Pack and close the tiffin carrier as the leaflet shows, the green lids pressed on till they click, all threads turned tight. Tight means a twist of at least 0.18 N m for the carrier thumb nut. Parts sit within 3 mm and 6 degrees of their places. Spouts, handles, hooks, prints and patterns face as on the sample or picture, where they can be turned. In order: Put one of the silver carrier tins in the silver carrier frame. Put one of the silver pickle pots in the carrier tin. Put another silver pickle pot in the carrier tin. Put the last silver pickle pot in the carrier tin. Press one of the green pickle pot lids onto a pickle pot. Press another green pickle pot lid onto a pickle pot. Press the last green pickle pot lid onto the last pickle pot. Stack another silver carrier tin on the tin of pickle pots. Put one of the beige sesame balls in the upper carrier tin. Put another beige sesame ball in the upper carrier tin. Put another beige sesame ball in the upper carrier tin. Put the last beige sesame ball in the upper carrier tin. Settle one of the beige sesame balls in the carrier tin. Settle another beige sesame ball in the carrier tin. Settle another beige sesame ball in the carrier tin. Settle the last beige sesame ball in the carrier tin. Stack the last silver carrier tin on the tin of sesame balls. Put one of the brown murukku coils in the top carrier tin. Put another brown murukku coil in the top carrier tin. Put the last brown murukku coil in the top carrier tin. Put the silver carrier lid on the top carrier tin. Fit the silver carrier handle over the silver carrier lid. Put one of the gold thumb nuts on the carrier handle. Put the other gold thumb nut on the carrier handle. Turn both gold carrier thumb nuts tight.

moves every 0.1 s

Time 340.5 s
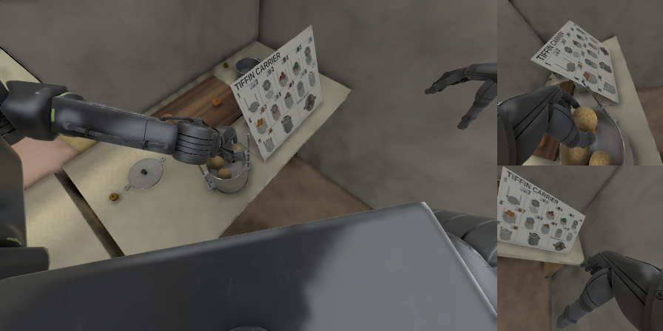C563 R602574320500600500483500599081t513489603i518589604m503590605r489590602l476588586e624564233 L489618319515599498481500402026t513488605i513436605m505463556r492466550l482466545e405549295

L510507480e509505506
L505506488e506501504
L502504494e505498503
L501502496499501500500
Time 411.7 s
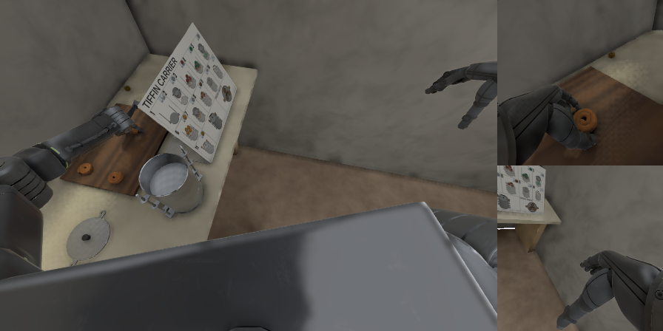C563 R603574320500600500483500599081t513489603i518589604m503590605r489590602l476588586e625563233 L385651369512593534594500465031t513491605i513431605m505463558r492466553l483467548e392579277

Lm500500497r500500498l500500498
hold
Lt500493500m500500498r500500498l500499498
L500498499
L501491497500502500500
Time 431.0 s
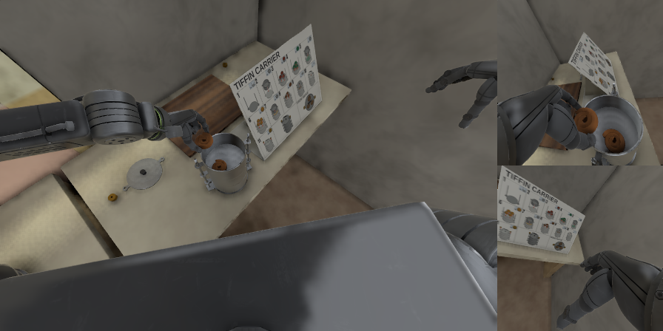C563 R602573320500600500483500599081t513489603i518589604m503590605r489590602l476588586e625563233 L473599318533594492482498402031t513490604i513432605m505462554r492465548l482466544e382553272

L560512497502480498500e557514563
L543516497501486498500e543510544
L525517497e529504526
L510514498e515501512
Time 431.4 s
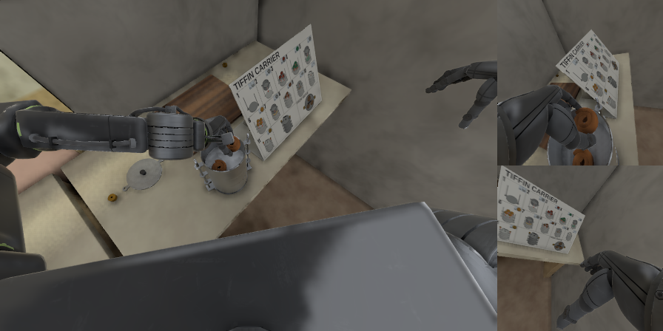C563 R602574320500600500483500599081t513489603i518589604m503590605r489590602l476588586e624563233 L488604317535594499499500400031t513490604i513432605m505462554r492465548l482466544e396557288

L502510498e506503504
L500506499500499500500e502503502
L500504499e501504501
Le501502501
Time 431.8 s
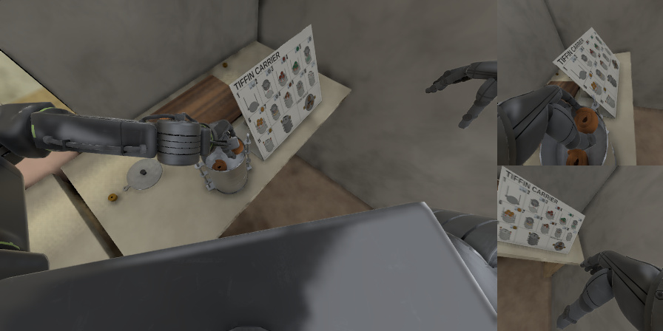C563 R602573320500600500483500599081t513489603i518589604m503590605r489590602l476588586e624563233 L489607317536593500500500400031t513490604i513432605m505462554r492465548l482466544e398557289

hold
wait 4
L498499499
hold
hold
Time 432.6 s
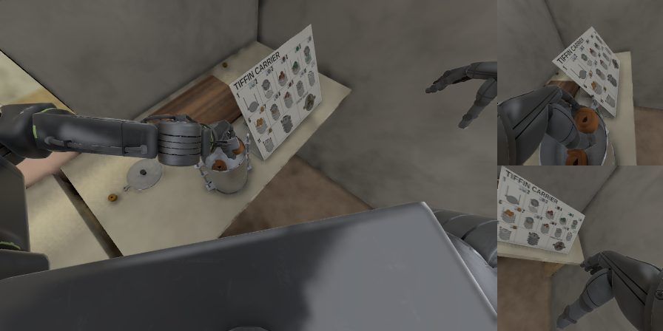C563 R602573320500600500483500599081t513489603i518589604m503590605r489590602l476588586e624563233 L489607317536593500500500400031t513490604i513432605m505462554r492465548l482466544e398557289

hold
L499502498500497499500e503498502
L499506498500495499500e503499503
L499515497500494499500e506499505
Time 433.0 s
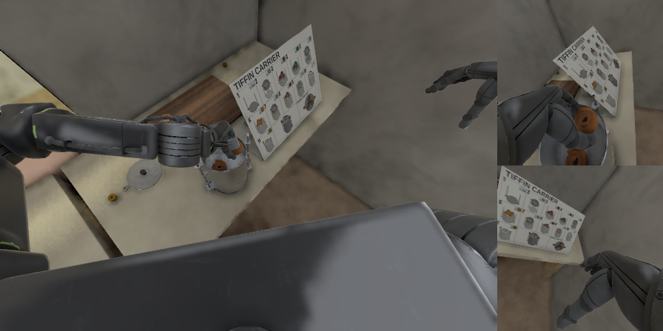C563 R602573320500600500483500599081t513489603i518589604m503590605r489590602l476588586e624563233 L489607317536593501502500400031t513490604i513432605m505462554r492465548l482466544e398557290

L499524498500495499500e507507504
L499533498
L499537498
L499533498
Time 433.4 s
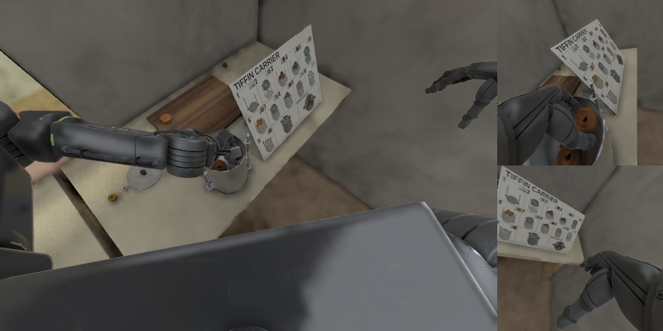C563 R602574320500600500483500599081t513489603i518589604m503590605r489590602l476588586e624563233 L489616317537593502507499400031t513490604i513432605m505462554r492465548l482466544e400561290

L499525498
L500515499
hold
hold
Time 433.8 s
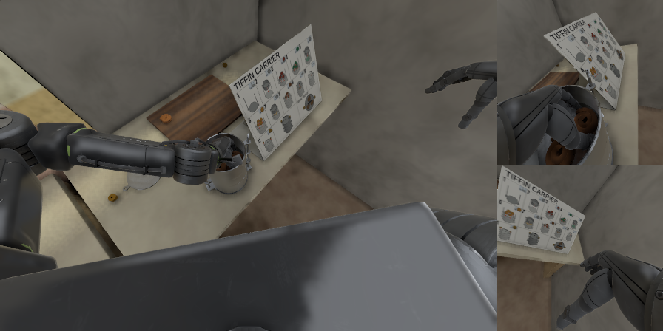C563 R602574320500600500483500599081t513489603i518589604m503590605r489590602l476588586e624563233 L489622317537593502507499400031t513490604i513432605m505462554r492465548l482466544e400565290

L499500499
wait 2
Lt500496500i501504500
Lt500501500i500501500
Li500499500
Lt500502500i500498500
Lt500502500i500497500
Lt500502500
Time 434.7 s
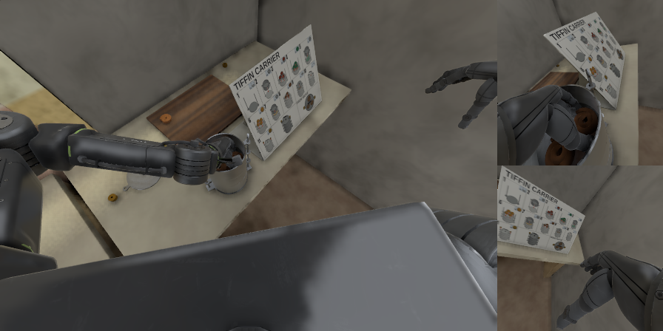C563 R602574320500600500483500599081t513489603i518589604m503590605r489590602l476588586e624563233 L489623317537593502507499400036t512494604i513429605m505462554r492465548l482466544e400566290

Lt500501500m500500502r500500501l500500501
Lm500501504r500500503l500501503
L499494499m500500505r500501503
L499484499m500500505e499488502
L497469500m500500504r500500502l500500501e498476502
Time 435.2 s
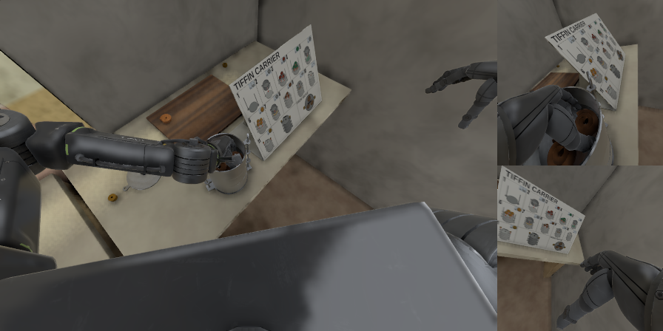C563 R602573320500600500483500599081t513489603i518589604m503590605r489590602l476588586e624563233 L489620317537593502507500400036t512494604i513428605m505463560r492466551l482467547e400565290

L494453503500500501500m500501503r500500502l500500501
L485447511500499504500l500500501
L472451523499499509500r500500502l500500501
L458465534499498512500r500500503l501501503
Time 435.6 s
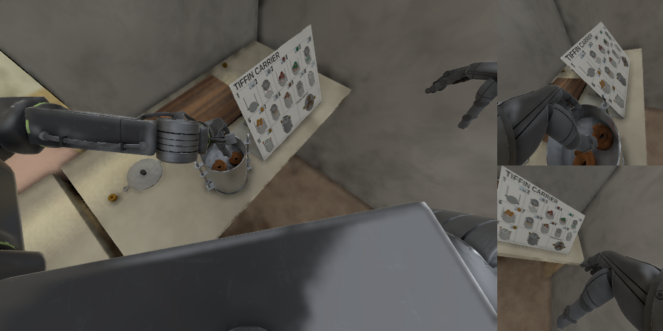C563 R602574320500600500483500599081t513489603i518589604m503590605r489590602l476588586e624563233 L484606321532595502508500400035t512494604i513428605m505464562r492466554l482467548e397554289

L449481542498498515500e484470485
L444494546498498516500l500500501e488478487
L442502548498498517500e491484490
L442507549499497517500e495490494
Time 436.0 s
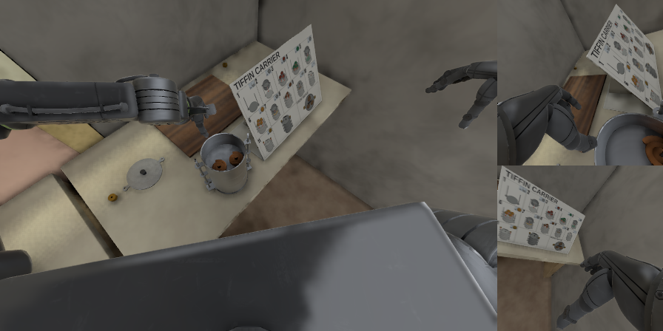C563 R602573320500600500483500599081t513489603i518589604m503590605r489590602l476588586e624563233 L467604336516599500510499400035t512494604i513428605m505464562r492466556l482467549e393546285

L442511549499497518500e498495498
L443517548499497518500l501500501e503499503
L444524547498497518500e508503508
L446532545498497518500
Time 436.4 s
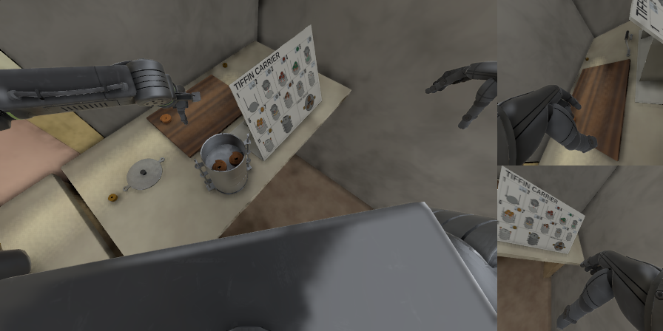C563 R602574320500600500483500599081t513489603i518589604m503590605r489590602l476588586e624563233 L450609351498600498513499401035t512494604i513428605m505464562r492466556l482467550e393545285

L448538543498497518500
L450542542498498518500
L451544541498498518500
L452546541498498518500
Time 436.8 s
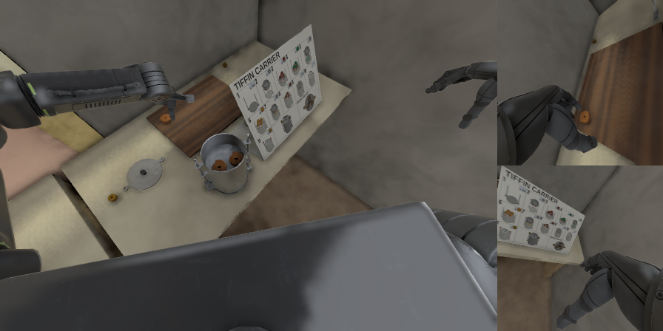C563 R602573320500600500483500599081t513489603i518589604m503590605r489590602l476588586e624563233 L434621364480598495516498401035t512494604i513428605m505464562r492466556l483467550e398549289

L453547540498498518500e531526521
L454546539499498518500
L455545538499498517500
L462539532499498515500
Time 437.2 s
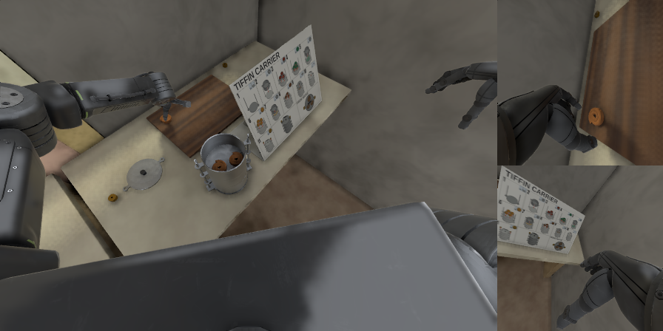C563 R602574320500600500483500599081t513489603i518589604m503590605r489590602l476588586e624563233 L420635376463593492518499402035t512494604i513428605m505464562r492466556l483467550e407558296

L473532522
L484523513500499507500
L492516506
L496510502
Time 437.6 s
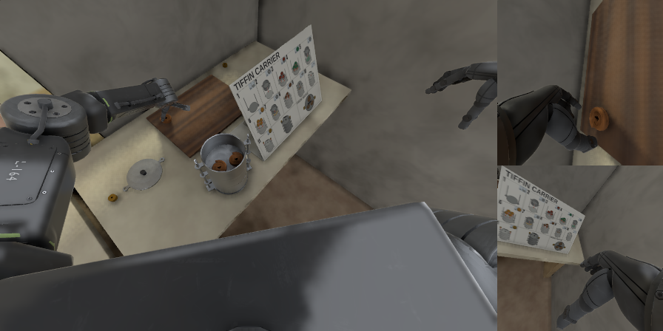C563 R602574319500600500483500599081t513489603i518589604m503590605r489590602l476588586e624563232 L414642381456590491520499402035t512494604i513428605m505464562r492466556l483467550e416566298

L498506500
L499503500
hold
hold
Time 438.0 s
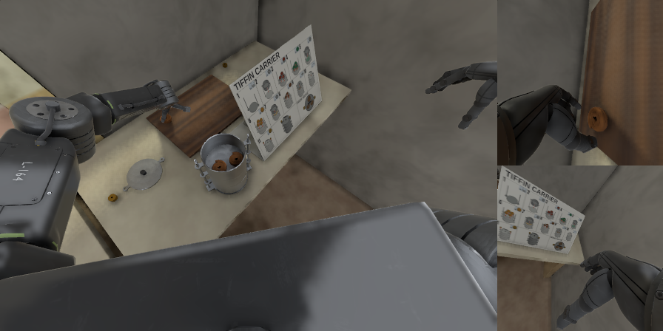C563 R602574320500600500483500599081t513489603i518589604m503590605r489590602l476588586e624563232 L414644381456589491520500402035t512494604i513428605m505464562r492466556l483467550e417568299

hold
L500507499501501500500t500502500i500497500
L500515500501502501500t500503500i500496500
L500520500
L500520500
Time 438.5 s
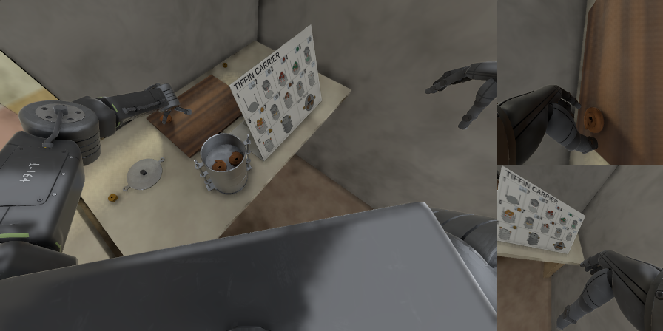C563 R602574320500600500483500599081t513489603i518589604m503590605r489590602l476588586e624563233 L414647382455589492518500402039t512496604i513425605m505464562r492466556l483467550e419570299

L500514499
L500508498500500500500
hold
hold
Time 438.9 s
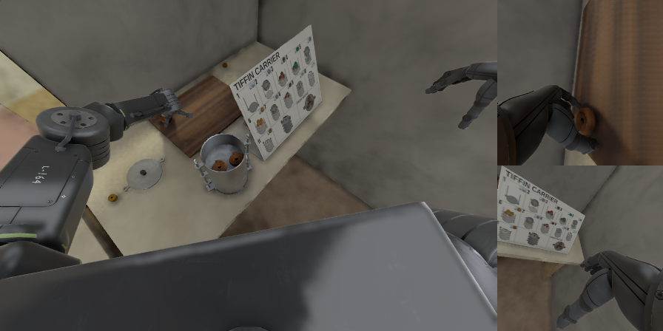C563 R602574319500600500483500599081t513489603i518589604m503590605r489590602l476588586e624563232 L414651382455589492518500402040t512497604i513425605m505464562r492466556l483467550e421573299

L499500499
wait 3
Lt500496500i500503500
Lt500494500i500505500
Li500506500
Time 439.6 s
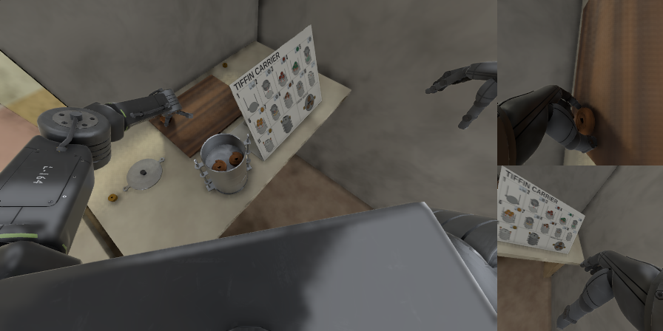C563 R602574320500600500483500599081t513489603i518589604m503590605r489590602l476588586e624563233 L414651382455589492518500402035t512493604i513428605m505464562r492466556l483467550e421573299

Lt500496500i500505500
Lt500496500i500505500
Li500505500
Li500504500r500500499l500500499
Lt501493500i501507500m500500498r500500497l500500498
Lm500500497
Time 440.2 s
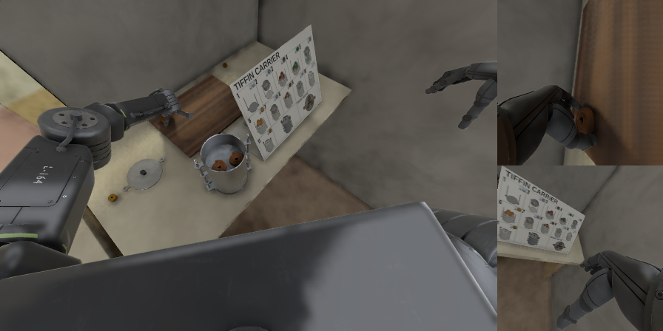C563 R602574320500600500483500599081t513489603i518589604m503590605r489590602l476588586e624563233 L414651382455589492518500402030t512491604i513432605m505464561r492466554l482467549e421573299

Lt501492499i501508499l500500498
Li500508499m500500497r500500498l500500498
Lm500500497r500500498
Lt500492500r500500498l500500498
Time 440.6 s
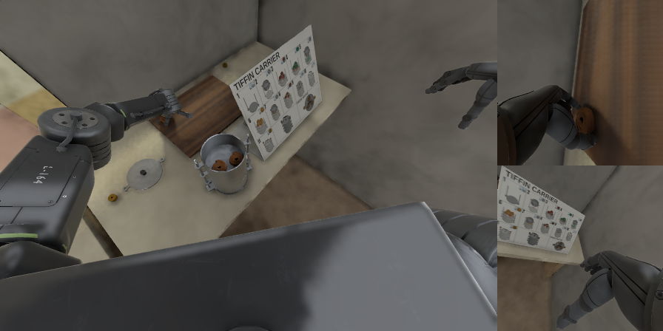C563 R602574320500600500483500599081t513489603i518589604m503590605r489590602l476588586e624563233 L414651382455589492518500402030t513490604i513432605m505463558r492466552l482467547e421573299

hold
Lm500500497r500500498l500499498
L500498498
L502491496500502500500
L506481492500504500500m500499499r499499498l500499499e482479498
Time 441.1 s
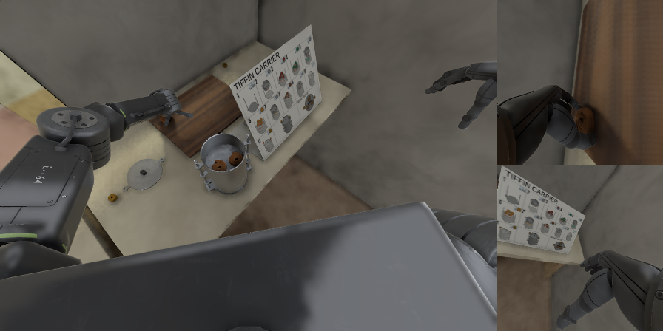C563 R602574320500600500483500599081t513489603i518589604m503590605r489590602l476588586e624563233 L414650381455589492518500402030t512490605i512432605m505463555r492466550l482466545e420573299

L515469484500510500500e469465495
L524461474500516500500e461456491
L533455466500522500500
L537452461500525500500
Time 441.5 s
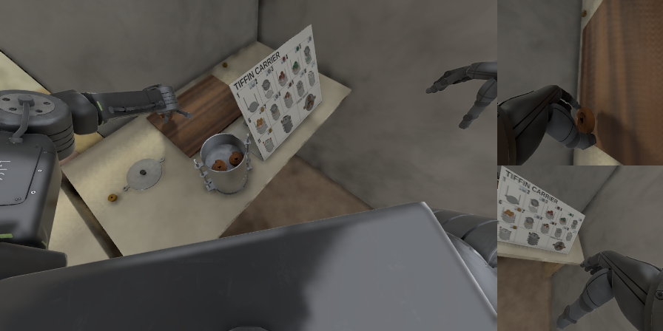C563 R602573319500600500483500599081t513489603i518589604m503590605r489590602l476588586e624563233 L420640376454589499504501400030t512490605i512432605m505463554r491465548l482465544e410561297

L540450459499526499500
L540450459499527499500
L541449459499527499500e473461479
L540450459499527500500e478464480
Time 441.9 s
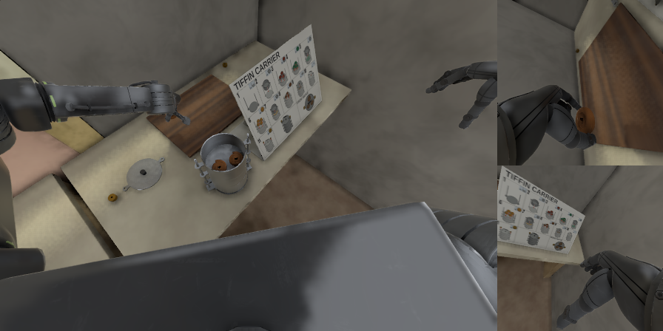C563 R602573320500600500483500599081t513489603i518589604m503590605r489590602l476588586e624563233 L433625365456589511477501403030t512490605i512432605m505463554r491465548l482465544e399549291

L541452458499527500500e482465481
L543457457499527500500e486470483
L545463455499527500500e489474485
L547468453500527500500e493477488
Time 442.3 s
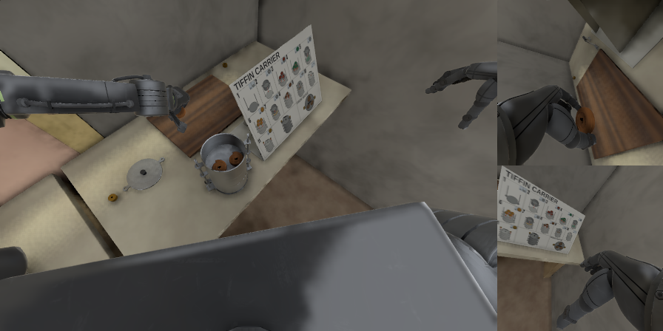C563 R603574320500600500483500599081t513489603i518589604m503590605r489590602l476588586e624563233 L446612353460589523450500413030t512490605i512432605m505463554r491465548l482465544e394539285

L549474451500527500500e497480492
L551479449499527500500e500484496
L552483449499527500500e504485500
L552485449499527500500e509488504
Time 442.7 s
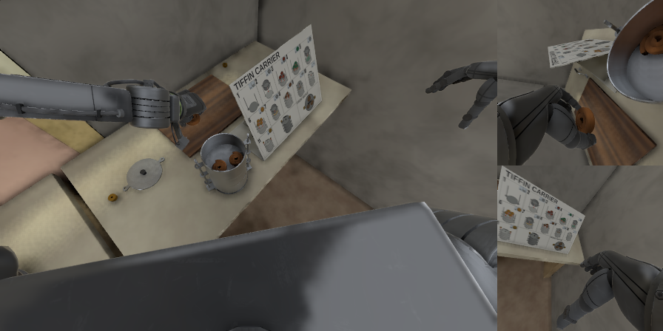C563 R602573320500600500483500599081t513489603i518589604m503590605r489590602l476588586e624563233 L461605339468589533428500430030t512490605i512432605m505463554r491465548l482465544e394534283

L550491451499526500500e510490507
L545498455499524500500e512496510
L533507466499517500500e512504512
L520513479500511499500e508510510
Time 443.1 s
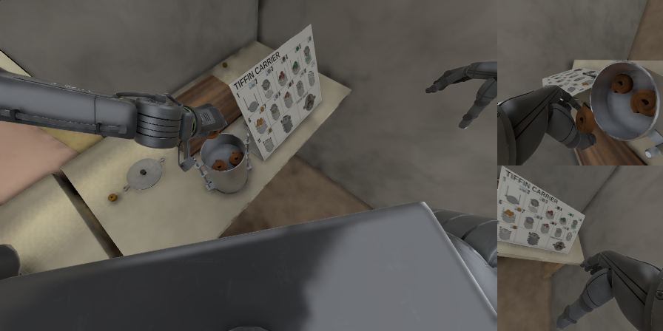C563 R602573320500600500483500599081t513489603i518589604m503590605r489590602l476588586e624563233 L475603326476589540413499450030t512490605i512432605m505463554r491465548l482465544e397532286

L509513489
L503511495t499492499r500499500
L501507497
L500504498
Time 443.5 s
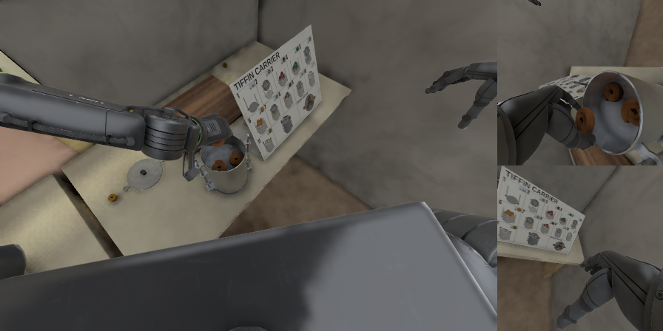C563 R602574320500600500483500599081t513489603i518589604m503590605r489590602l476588586e624563233 L478607323479589541411500454030t512490605i512432605m505463554r491464548l482465544e398535288

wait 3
L499500499
hold
hold
L499502499500503500500
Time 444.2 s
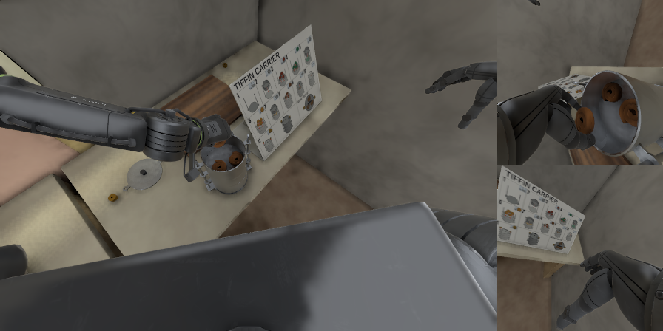C563 R602574320500600500483500599081t513489603i518589604m503590605r489590602l476588586e624563233 L478608323479589541411500454030t511490604i512432605m505463554r491464548l482465544e398536288

L499505499500505500500
L499512499500507501500
L499520498500506501500
L499530498
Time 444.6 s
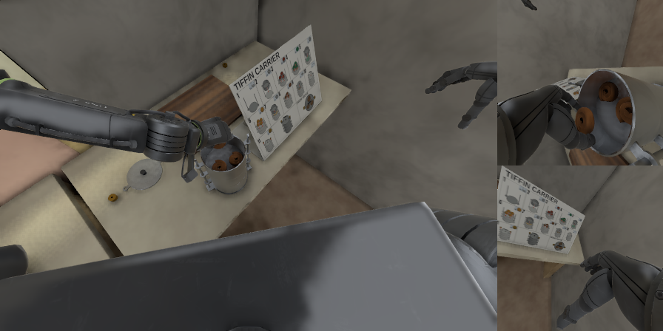C563 R602574320500600500483500599081t513489603i518589604m503590605r489590602l476588586e624563233 L478611323481589542409500459030t511490604i512432605m505463554r491464548l482465544e398538288

L499537498500503500500
L499534499
L499527499
L499516498
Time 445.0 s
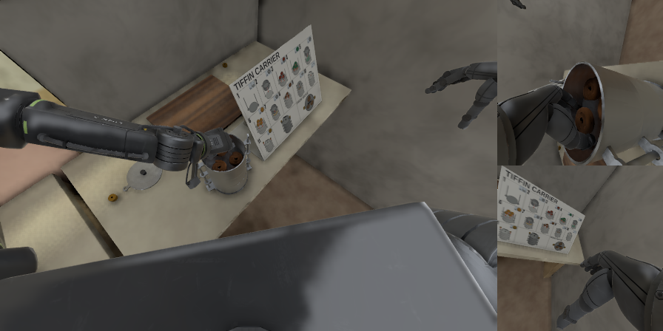C563 R602574320500600500483500599081t513489603i518589604m503590605r489590602l476588586e624563233 L478621323482589542408499462030t511490604i512432605m505463554r491464548l482465544e398546289

hold
hold
Lt501492500
hold
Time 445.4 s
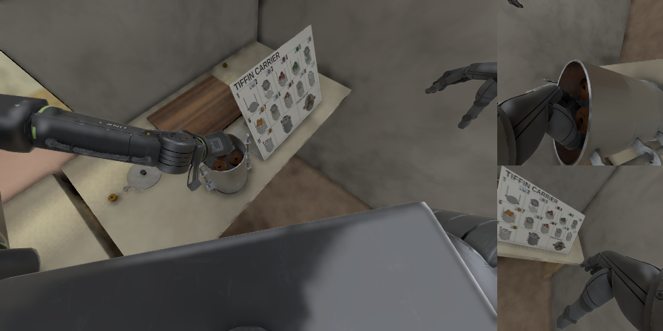C563 R602574320500600500483500599081t513489603i518589604m503590605r489590602l476588586e624563233 L478623323482589542408500462030t511490604i512432605m505463554r491464548l482465544e398548289

L500500499
Lt501494500i501506500
Lt500498500i500502500
Lt500501500i500499500
Lt500501500i500499500
Lt500502500i500498500
Lt500502500i500497500
Lt500502500
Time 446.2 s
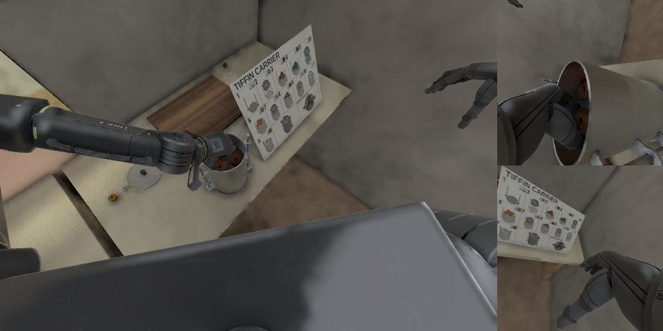C563 R602574320500600500483500599081t513489603i518589604m503590605r489590602l476588586e624563233 L478623323482589542408500462035t511493605i512429605m505463554r491464548l482465544e398549290

Li500498500m500501502r500500501l500500501
L499498499t501500500m500500505r500501504l500500502
L499492499m500500505r500500503l500502504
L499484499m500500505r500502505l500501503e501485499
L499473499m500501504e500475497
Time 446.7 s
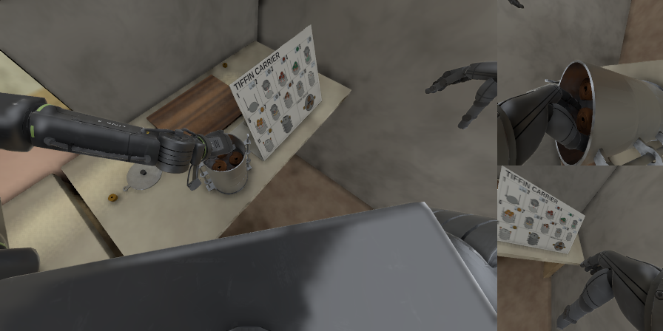C563 R602574320500600500483500599081t513489603i518589604m503590605r489590602l476588586e624563233 L478621323482589542408500462036t512494605i512428605m505463559r491465552l482466547e398547289

L499466499l500500501e499468495
L499468499m500500502r500500502l500500501
L499475499
L499483499l501500501
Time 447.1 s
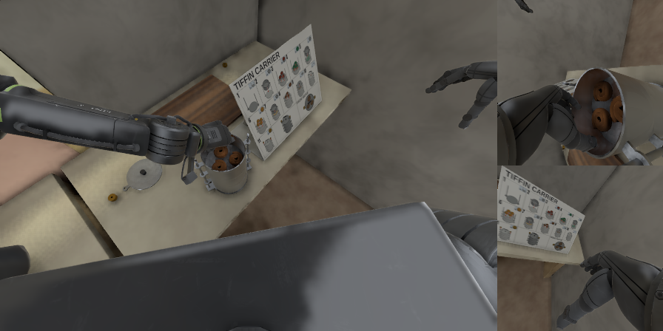C563 R602573320500600500483500599081t513489603i518589604m503590605r489590602l476588586e624563233 L478612323482589542408500462035t512494605i512428605m505464562r491466555l481466549e397538288

L499489499
L499493499
hold
Ll500501501
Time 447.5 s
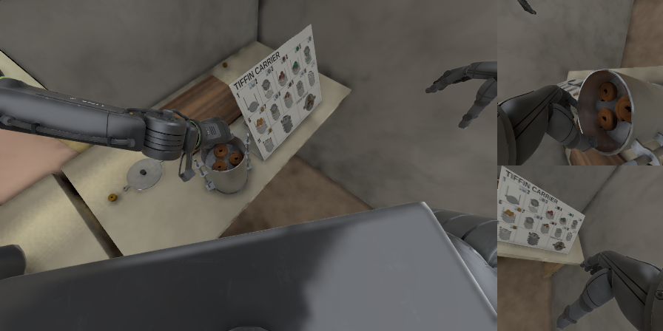C563 R602573320500600500483500599081t513489603i518589604m503590605r489590602l476588586e624563233 L478609323482589542408500462035t512494605i512428605m505463562r491466556l482466549e397536287

L500498499
hold
hold
hold
